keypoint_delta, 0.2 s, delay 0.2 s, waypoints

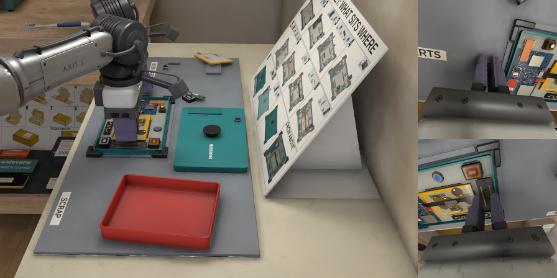R -143 469 769, 1 100 0, -1 0 -100, 14. L -141 492 997, 30 95 0, -1 0 -100, 7. Base. Camera 518, 1 53 85, 100 -1 0

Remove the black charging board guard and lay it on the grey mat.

R501500500498501500499501500 L501487500498501495498501504 B500500500
